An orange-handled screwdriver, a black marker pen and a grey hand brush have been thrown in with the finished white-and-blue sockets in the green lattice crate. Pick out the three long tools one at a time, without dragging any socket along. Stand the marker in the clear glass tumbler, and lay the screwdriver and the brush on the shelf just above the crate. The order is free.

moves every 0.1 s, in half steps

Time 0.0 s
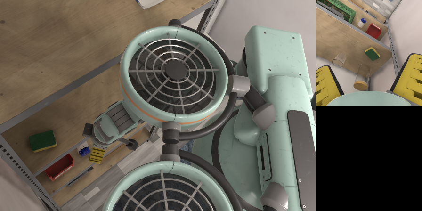C562 R488721326487597518483516403087e526675342

R500500500500500500467
R496504495495502502500
R484510487485508503500
R473514478474514506500e488506518
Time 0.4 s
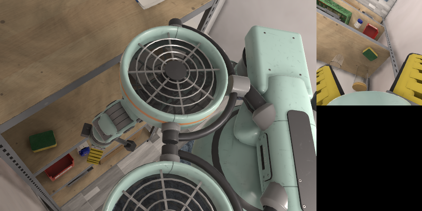C562 R487721325486598514481512402086e525676342

R466516470463518509500e488516525
R459512466458524514500e491524525
R458506461454528513500e494542515
R458500461456530514500e494544506
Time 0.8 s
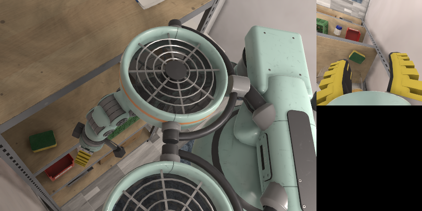C562 R478724317478597487465480409055e523681346

R458498461457534513500
R457494462460536515500e503542490
R458494465463540514500e506540485
R458496472468544512500e509536480
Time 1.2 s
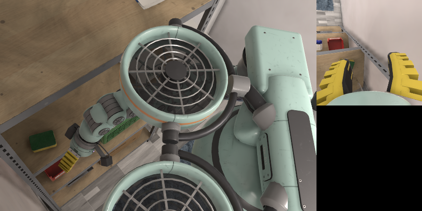C562 R470723310464588470447454429055e523689344

R459498480474546511500
R460502489479548509500
R459504505482550508500
R465508515484550505500
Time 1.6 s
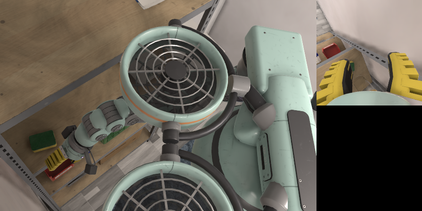C562 R462724309449581472430442458055e524694341

R468508521486546504500
R476506523490538501500
R482504520495528502500
R491502513497516501500
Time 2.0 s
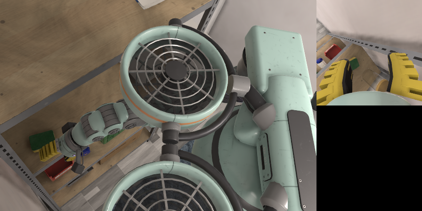C562 R457725313442579480423439480055e524697339

hold
hold
hold
hold
R499506502e500510496
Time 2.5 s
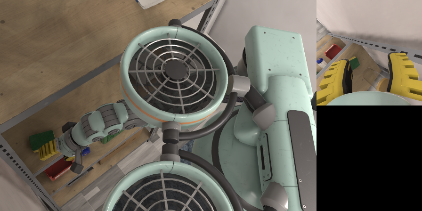C562 R457725313442579480423439481055e524697339

R499516502e500520496
R500528500e501530498
R501538498e500538500
R500546500e502546501
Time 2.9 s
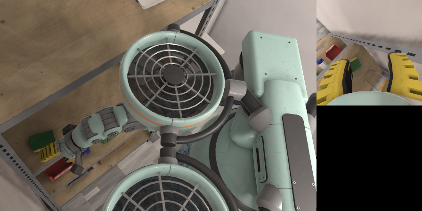C562 R457731313442579480423439481055e524702338

R500554500e503552499
R500556500e503552499
R501550498e503546499
R500542500e502540501
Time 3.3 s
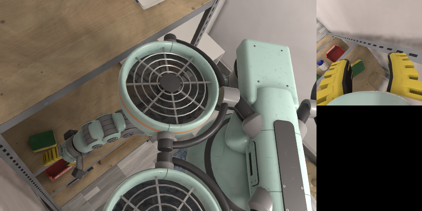C562 R457742313442579480423439481055e524712338

R500536500e502538501
R500540500e500542500
R500542500e500544500
R500544500e500544500
